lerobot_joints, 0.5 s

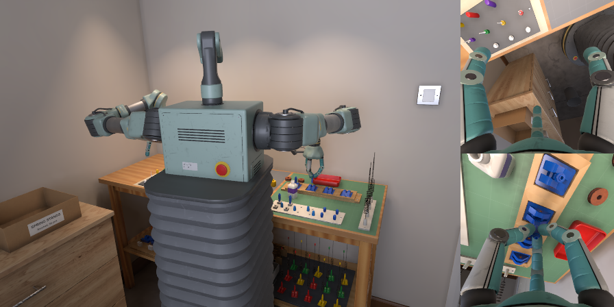R joints 86 29 -105 67 -112 87 -152, 605 -227 890, -1 1 -100, 96 -27 -1, 6, tips 0 -12 146, 8 5 146, -10 6 146. L joints 65 79 -53 116 -136 130 -102, 375 440 1038, 0 0 -100, 0 -100 0, 142, tips 0 82 147, 71 -41 147, -71 -41 147. Torso joints 409. Base. Camera -825 -401 1446, 88 37 -30, 37 -93 -5
{"right_j1.pos": 86.4, "right_j2.pos": 29.4, "right_j3.pos": -104.6, "right_j4.pos": 67.3, "right_j5.pos": -111.6, "right_j6.pos": 87.4, "right_j7.pos": -152.4, "right_grip.pos": 4, "right_thumb_x.pos": 0.0, "right_thumb_y.pos": -12.1, "right_thumb_z.pos": 145.6, "right_index_x.pos": 8.4, "right_index_y.pos": 4.8, "right_index_z.pos": 145.7, "right_middle_x.pos": -9.9, "right_middle_y.pos": 5.6, "right_middle_z.pos": 145.8, "left_j1.pos": 65.1, "left_j2.pos": 79.1, "left_j3.pos": -52.6, "left_j4.pos": 115.8, "left_j5.pos": -135.7, "left_j6.pos": 130.1, "left_j7.pos": -101.7, "left_grip.pos": 100, "left_thumb_x.pos": 0.0, "left_thumb_y.pos": 82.0, "left_thumb_z.pos": 146.6, "left_index_x.pos": 71.1, "left_index_y.pos": -41.1, "left_index_z.pos": 146.5, "left_middle_x.pos": -71.1, "left_middle_y.pos": -41.0, "left_middle_z.pos": 146.5, "t1.pos": 408.8, "forward.pos": 0.0, "left.pos": 0.0, "turn_left.pos": 0.0}

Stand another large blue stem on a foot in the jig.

{"right_j1.pos": 85.5, "right_j2.pos": 28.6, "right_j3.pos": -104.5, "right_j4.pos": 65.9, "right_j5.pos": -111.8, "right_j6.pos": 86.4, "right_j7.pos": -152.3, "right_grip.pos": 0, "right_thumb_x.pos": 0.0, "right_thumb_y.pos": 0.1, "right_thumb_z.pos": 139.8, "right_index_x.pos": -7.5, "right_index_y.pos": -4.1, "right_index_z.pos": 135.8, "right_middle_x.pos": 5.3, "right_middle_y.pos": -4.0, "right_middle_z.pos": 135.9, "left_j1.pos": 65.1, "left_j2.pos": 79.1, "left_j3.pos": -52.6, "left_j4.pos": 115.8, "left_j5.pos": -135.6, "left_j6.pos": 130.2, "left_j7.pos": -101.7, "left_grip.pos": 100, "left_thumb_x.pos": 0.0, "left_thumb_y.pos": 82.0, "left_thumb_z.pos": 146.6, "left_index_x.pos": 71.1, "left_index_y.pos": -41.1, "left_index_z.pos": 146.5, "left_middle_x.pos": -71.1, "left_middle_y.pos": -41.1, "left_middle_z.pos": 146.5, "t1.pos": 408.8, "forward.pos": 0.0, "left.pos": 0.1, "turn_left.pos": 0.0}
